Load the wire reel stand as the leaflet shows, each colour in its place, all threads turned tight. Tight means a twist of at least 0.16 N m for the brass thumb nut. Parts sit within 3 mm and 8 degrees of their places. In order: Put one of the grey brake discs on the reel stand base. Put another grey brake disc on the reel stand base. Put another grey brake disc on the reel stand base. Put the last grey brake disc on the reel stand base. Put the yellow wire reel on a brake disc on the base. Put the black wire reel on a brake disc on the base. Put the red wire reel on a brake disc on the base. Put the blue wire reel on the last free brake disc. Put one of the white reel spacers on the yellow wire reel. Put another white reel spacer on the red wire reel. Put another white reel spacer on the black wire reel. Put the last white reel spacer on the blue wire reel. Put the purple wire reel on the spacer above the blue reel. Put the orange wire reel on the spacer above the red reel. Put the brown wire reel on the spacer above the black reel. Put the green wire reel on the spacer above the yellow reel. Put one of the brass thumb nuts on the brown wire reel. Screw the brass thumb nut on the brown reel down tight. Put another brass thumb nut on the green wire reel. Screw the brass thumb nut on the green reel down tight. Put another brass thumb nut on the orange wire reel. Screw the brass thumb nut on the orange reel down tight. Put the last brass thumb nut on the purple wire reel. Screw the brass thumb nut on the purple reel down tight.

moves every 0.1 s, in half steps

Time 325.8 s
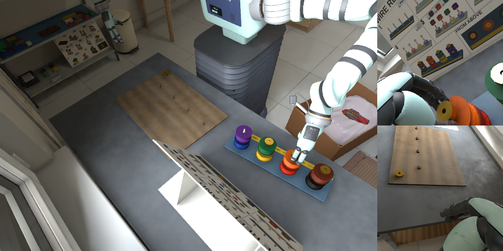C553 R411644507531589533502534406081t513490603i518589604m503590605e428597579 L573658342500600501535499594023t512478604i520442606m505443605e630580409

L500496503499408498500t500503500i500498500m500498500
L501494502497402500500t500505500i500496500m500495500
L501494502497400500500t500504500i499496500m500495500
L500496503500400500500i500498500
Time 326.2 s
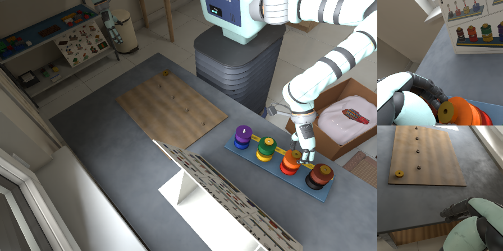C553 R411644507531589533502534406081t513490603i518589604m503590605e428597579 L573657342499600500463499593032t512483604i520438606m505438605e623580401

L500496503500400500500m500499500
L498496501500400497500
L497496502500400497500e420496450
L498496504500400497500
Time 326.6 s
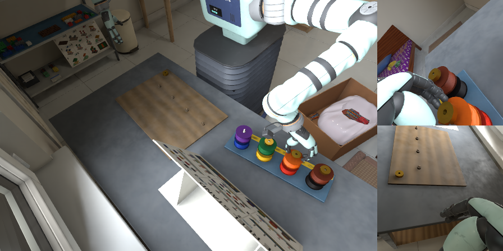C553 R411644507531589533502534406081t513490603i518589604m503590605e428597580 L572657342499600500409499541033t512483604i520438606m505437605e609580391

L500494503499400498500
L500496503500402500500
L498496501502402499500
L498496501502402499500
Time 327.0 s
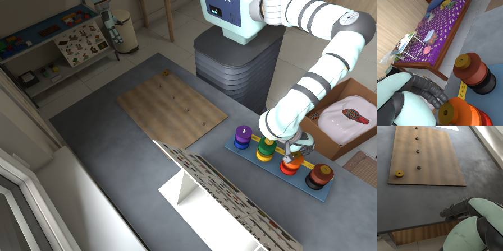C553 R411644507531589533502534406081t513490603i518589604m503590605e428596580 L572657343500600500406500466033t512483604i520438606m505437605e596582384

L498498501500402500500
L498498501500402500500
L500496500500404500500
L503496500500404500500
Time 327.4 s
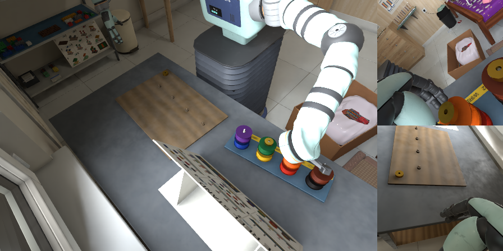C553 R411644507531589533502534406081t513490603i518589604m503590605e428596580 L572657342500600500455500410033t512483604i520438606m505437605e591587382

L503496500498404501500
L501496502498406501500t500498500i500503500m500502500
L503496500500436500500t500495500i500506500m500505500
L503498500501476502500i500506500m500505500
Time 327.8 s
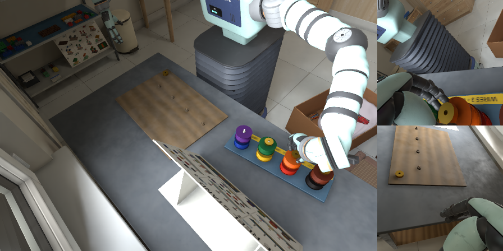C553 R411644507531589533502534406081t513490603i518589604m503590605e428596580 L572657342500600500511500401027t512481604i520442606m505440605e595591382

Lt500496500i500506500m500505500
Lt500496500i500502500m500505500
Lt501500500i499502499m500501500
Lt501495499i499505499m500502499
L501496502498502501500t501490497i499507498m500503498
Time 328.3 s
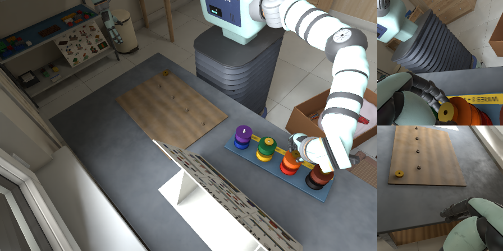C553 R411644507531589533502534406081t513490603i518589604m503590605e428597580 L572657342500600500511500401022t513479604i520443606m505444605e595591382

L501496504497534500500t501487497i499508498m500505498
L501498504499574498500
L501496504502594499500t501487497i499509498m500505499e465480493
L501496504500598500500
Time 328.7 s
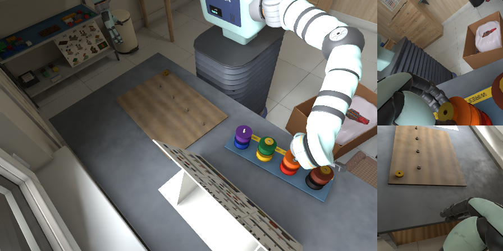C553 R411644507531589533502534406081t513490603i518589604m503590605e428596580 L572657342500600500465500406020t513477604i520444606m505446605e592588382

L502496503500600500500
L502496503499600498500
L502498503499598498500t501489497m500503499
L502498503500598500500i498508498
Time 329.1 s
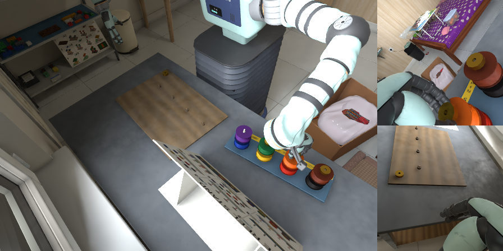C553 R411644507531589533502534406081t513490603i518589604m503590605e428596580 L572657343500600500410500457019t513477604i521444606m505446605e594583383

L504496502500598500500t501490498i498507498
L503496500500598500500t500491498m500502499
L504498502500596500500i499507498
L504498502500596500500
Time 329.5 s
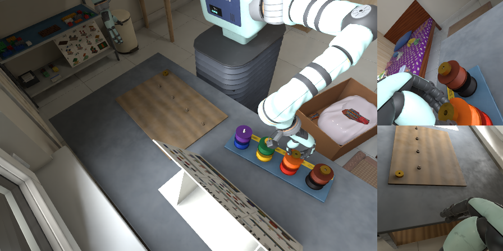C553 R411644507531589533502534406081t513490603i518589604m503590605e428596580 L572657343500600500405500531020t513478605i520444606m505446605e604580388

L503498500500596500500t500490497
L503498500500598500500
L503496500501598502500t501489497m500503499
L503498500501596502500t501488497i499509498m500504499
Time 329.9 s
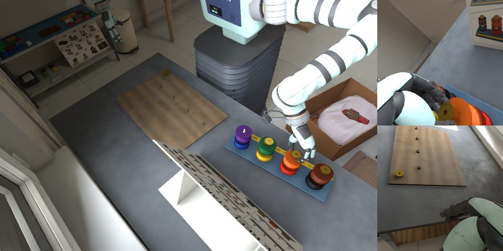C553 R411644507531589533502534406081t513490603i518589604m503590605e428597580 L572657342501600500453500588020t512477604i520444606m505445605e619580398

L503498500500596503500e557508553
L503496500501598502500
L503498500501596502500t502488497m500505498
L503498500502592503500t502490497i499508497m500504498e519502523
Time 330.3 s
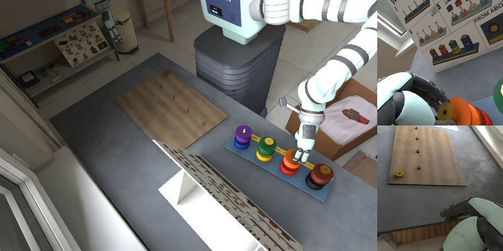C553 R411644507531589533502534406081t513490603i518589604m503590605e428597579 L572657342501600500526499596019t511477604i521444606m505445605e629580408

L503496500500564503500t501496499i499504499m500502499
L502496499498524504500t500501500i499500500m500500501
L502498503501478502500t500501500i500499500m500499500
L502498503503434500500t500501500i500498500m500498500
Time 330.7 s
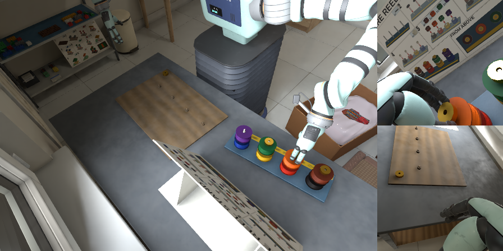C553 R411644507531589533502534406081t513490603i518589604m503590605e428597579 L572657342500600500546500589022t511478604i520443606m505444606e631581409

L501498502500410500500t500502500i500498500m500498500
L503496500497402500500t500504500i500496500m500497500
L501494502498400501500t501506500i500494499m500494499
L501496502500400500500t501504500i500497499
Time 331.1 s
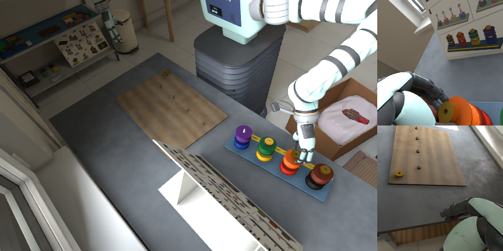C553 R411644507531589533502534406081t513490603i518589604m503590605e428597579 L573657342499600500478499597030t512482604i521438606m505440605e624580402

L501498502499398498500m500498500
L498496501499398498500
L498496501502400499500
L500498503502398499500e424502454
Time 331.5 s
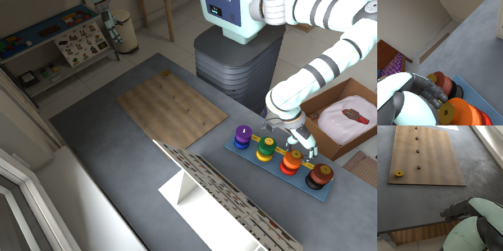C553 R411644507531589533502534406081t513490603i518589604m503590605e428597579 L572657342499600500417499555034t512484604i520437605m505438605e610580391

L500498503500398497500
L498494501499400498500
L498496501500400500500
L500498503502400499500
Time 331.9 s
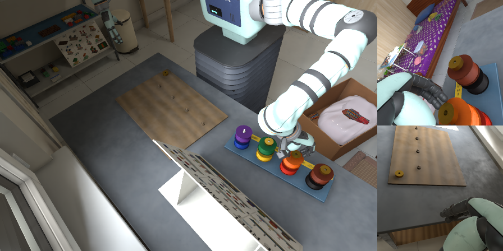C553 R411644507531589533502534406081t513490603i518589604m503590605e428596580 L572657342499600500402499481033t512484604i520437605m505438605e597582385

L498498501500402500500
L498496501500402500500
L500496500500402500500
L500498500500404500500
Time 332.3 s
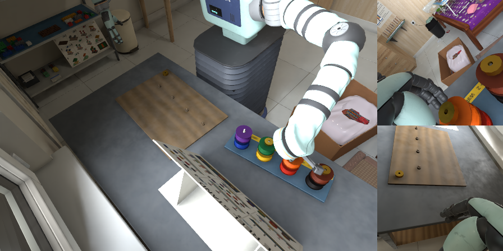C553 R411644507531589533502534406081t513490603i518589604m503590605e428596580 L571657342500600500443500418033t512484604i520437605m505438605e592587382

L503498500500404500500
L503496500500404500500
L501496502498426501500t500495500i500504500m500505500
L501498502498466501500
